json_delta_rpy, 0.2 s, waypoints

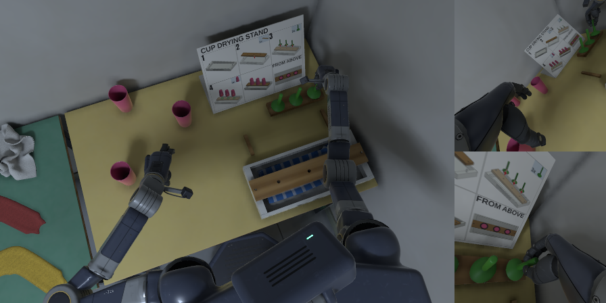R 711 -372 907, 0 0 -100, 95 -30 0, 5, tips 15 36 124, 23 56 125, 7 57 125, -9 40 63, -21 39 57. L 441 240 1073, 14 -4 -99, -96 24 -15, 88, tips 15 4 124, 23 -98 125, 6 -98 125, -10 -40 66, -21 -39 59. Base. Camera 107 113 2173, 30 -6 -95, -20 -98 0

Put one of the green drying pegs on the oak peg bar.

{"right": {"position": {"x": -15.4, "y": 0.2, "z": 41.4}, "rotation": {"roll": 0.0, "pitch": -0.1, "yaw": 0.0}, "grip": 0.00, "thumb": {"thumb_x": 0.8, "thumb_y": 14.3, "thumb_z": -5.0}, "index": {"index_x": -1.4, "index_y": -6.3, "index_z": -2.4}, "middle": {"middle_x": -0.8, "middle_y": -7.5, "middle_z": -3.3}, "ring": {"ring_x": 0.0, "ring_y": 0.0, "ring_z": -2.7}, "little": {"little_x": 0.5, "little_y": 0.9, "little_z": -2.3}}, "left": {"position": {"x": -0.3, "y": 0.1, "z": 0.1}, "thumb": {"thumb_x": 0.2, "thumb_y": 0.2, "thumb_z": 0.0}, "index": {"index_x": 0.0, "index_y": -0.1, "index_z": 0.0}, "middle": {"middle_x": 0.0, "middle_y": -0.2, "middle_z": 0.0}, "ring": {"ring_x": 0.0, "ring_y": 0.0, "ring_z": 0.1}, "little": {"little_x": 0.2, "little_y": 0.0, "little_z": 0.1}}, "base": {"forward": -0.1, "left": 0.0, "turn_left": 0.0}}
